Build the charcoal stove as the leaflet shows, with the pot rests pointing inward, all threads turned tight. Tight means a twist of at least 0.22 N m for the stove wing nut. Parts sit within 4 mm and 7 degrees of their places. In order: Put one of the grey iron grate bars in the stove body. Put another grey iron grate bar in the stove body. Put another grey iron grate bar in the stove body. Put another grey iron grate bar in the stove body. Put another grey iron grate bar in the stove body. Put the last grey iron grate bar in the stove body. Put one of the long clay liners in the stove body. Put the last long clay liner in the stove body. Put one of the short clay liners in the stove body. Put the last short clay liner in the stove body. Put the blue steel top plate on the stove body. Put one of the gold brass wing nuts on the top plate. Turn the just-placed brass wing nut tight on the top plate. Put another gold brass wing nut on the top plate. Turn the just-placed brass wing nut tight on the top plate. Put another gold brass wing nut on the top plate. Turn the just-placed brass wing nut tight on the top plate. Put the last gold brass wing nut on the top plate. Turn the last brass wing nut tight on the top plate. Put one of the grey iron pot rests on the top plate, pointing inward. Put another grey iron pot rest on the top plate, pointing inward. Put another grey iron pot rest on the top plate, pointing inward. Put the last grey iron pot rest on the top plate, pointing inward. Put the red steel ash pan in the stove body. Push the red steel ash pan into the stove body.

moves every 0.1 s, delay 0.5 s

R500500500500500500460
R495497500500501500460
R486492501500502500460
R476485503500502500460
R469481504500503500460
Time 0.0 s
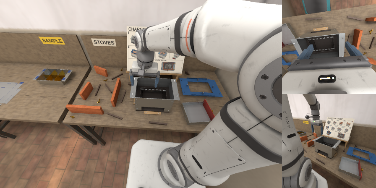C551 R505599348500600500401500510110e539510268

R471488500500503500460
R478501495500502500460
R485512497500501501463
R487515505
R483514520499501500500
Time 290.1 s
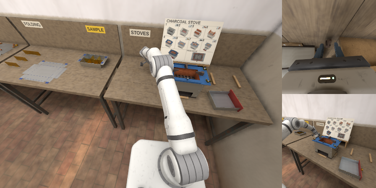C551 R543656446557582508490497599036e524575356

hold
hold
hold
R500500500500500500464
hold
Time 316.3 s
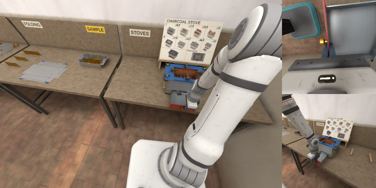C551 R578658348499600499519501598003e559520305

R502502510
R501502508503500500500
R501502506
R500500503502500500500
R500499501
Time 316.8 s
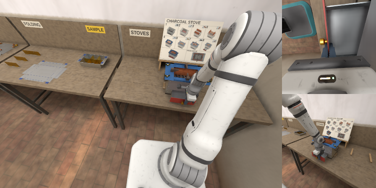C551 R581659360499600501518499598003e560524311

hold
hold
R500500500
R500501500
R500503500500501500500
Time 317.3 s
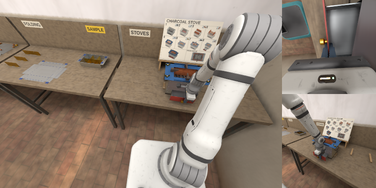C551 R581660363500600505518495598003e561525312

R500499500500500500500
hold
hold
hold
hold
hold
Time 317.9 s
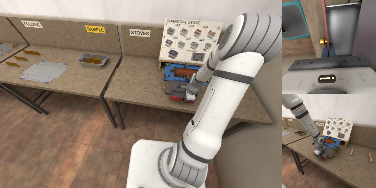C551 R582661364501600505519494598003e561525313

R500500500500500500523
hold
hold
hold
hold
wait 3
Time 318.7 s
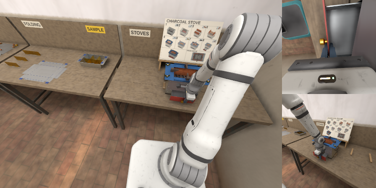C551 R582660364501600504518496598013e561525313

R499490499500501500540
R499479498500501500540
R499471497500500500540
R499470496500500500539
R497473492
R494479485499500500500
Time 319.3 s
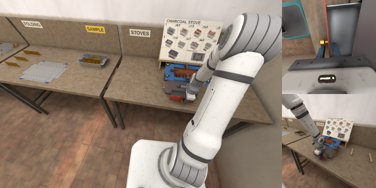C551 R581659363500600505519495598026e560524312

R487488474498500500500
R482496466497500501500
R481505464497500501500
R484512468497500500500
R490523481
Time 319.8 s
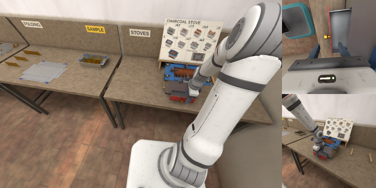C551 R580646360501600504519496598071e556518300

R496531494
R500531504
R501524509
R502512514
R504503518
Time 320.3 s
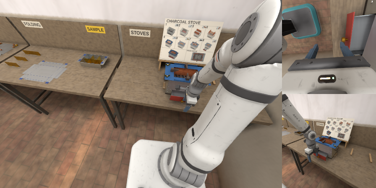C551 R572649345500600500519500598074e552515294

R505498522
R504496524
R504496524
R504497520
R503499515
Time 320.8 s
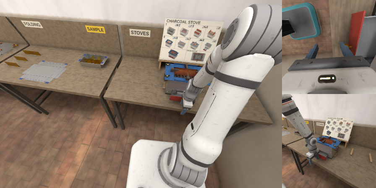C551 R573659350500600500519500598074e556520306

R502500509
R501500506
hold
hold
hold
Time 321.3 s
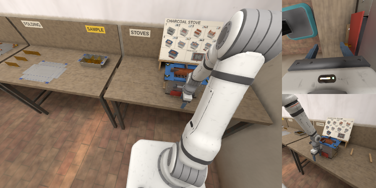C551 R575658360500600500519500598074e557523311

R500500501
R501499502
R501499502500499500500
R500500500500500500500
hold
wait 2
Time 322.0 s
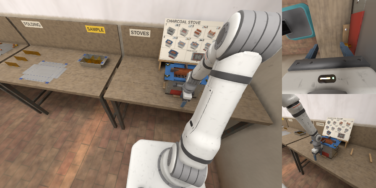C551 R575658362500600500519500598074e557524312

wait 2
R498496490
R499492478500499500536
R508487469
R521483467
R535481471
R545479477
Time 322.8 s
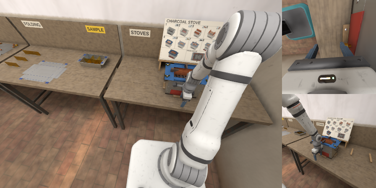C551 R575658362500600500519500598074e557523310

R550480482500500500500
R551481484
R550482484
R546484485
R534488489
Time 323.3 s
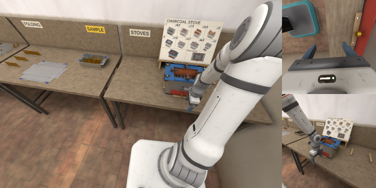C551 R585650347500600500518500598098e559517297

R521493493
R511496496
R507498498500500500500
hold
hold
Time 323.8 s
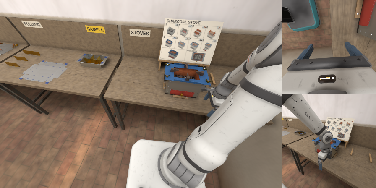C551 R609641339500600501518500598110e565516290

hold
hold
hold
hold
hold
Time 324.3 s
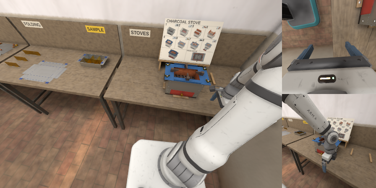C551 R614640337500600500518500598110e566517290

hold
hold
hold
hold
hold
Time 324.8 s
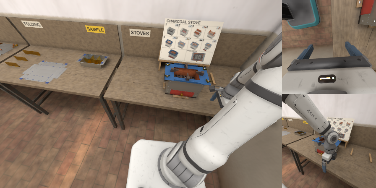C551 R614640337500600500518500598110e566517290

hold
hold
hold
hold
hold
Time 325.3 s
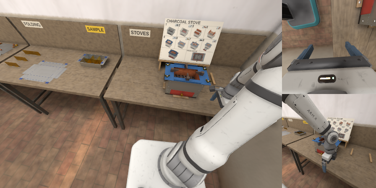C551 R614640337500600500518500598110e566517290

done
